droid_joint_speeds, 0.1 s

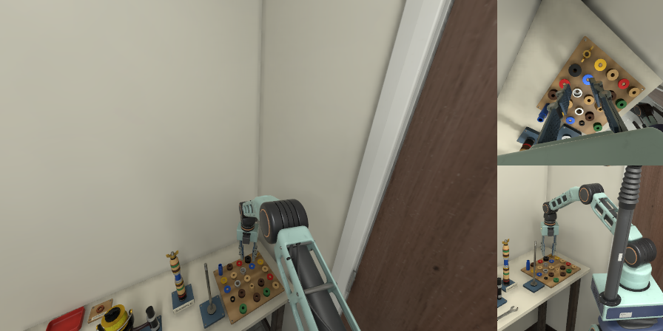R joints -26 63 3 64 -3 54 26, 590 293 73, -1 0 -100, 6 -100 0, 44. Torso joints 393. Base. Camera 11 156 800, 90 21 -38, 22 -97 0

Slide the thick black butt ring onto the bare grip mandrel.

[0.05, 0.43, 0.00, -0.72, 0.00, 0.29, -0.07, 0.68, 0.000, 0.000, 0.000, 0.00]
